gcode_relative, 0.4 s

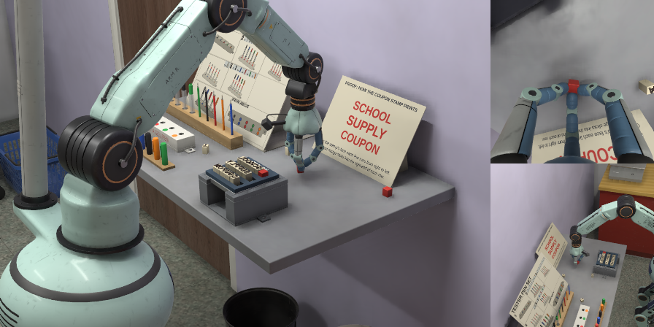R 555 125 38, 0 0 -100, 79 61 0, 9, tips 0 -15 146, 11 11 145, -5 3 142. Base. Camera -531 -1244 868, 50 75 -43, 82 -57 -4

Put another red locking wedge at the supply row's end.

G91 G1 X-62.3 Y-34.2 Z60.3 A2.2 B-0.2 C-22.5 S0.0
M100 (thumb) 0.0 -2.2 1.3
M100 (index) 4.5 1.0 3.0
M100 (middle) -4.5 3.0 3.5
